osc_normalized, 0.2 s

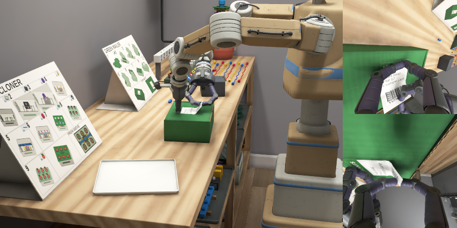R 408 135 899, -9 67 -73, -99 -13 1, 4, tips 0 -13 129, 0 8 129. L 497 139 889, 16 -55 -82, 23 -78 58, 0, tips 0 15 145, 0 3 140. Base. Camera 89 1856 1409, 23 -93 -29, -97 -24 0

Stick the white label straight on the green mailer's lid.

[-0.016, 0.000, -0.011, -0.029, -0.041, -0.001, 1.00, 0.000, 0.000, 0.000, 0.000, -0.007, 0.001, 0.000, 0.000, 0.000, 0.000, 0.000, 0.000, 0.95, 0.000, 0.000, 0.000, 0.000, 0.000, 0.000, 0.000, 0.000, 0.000]
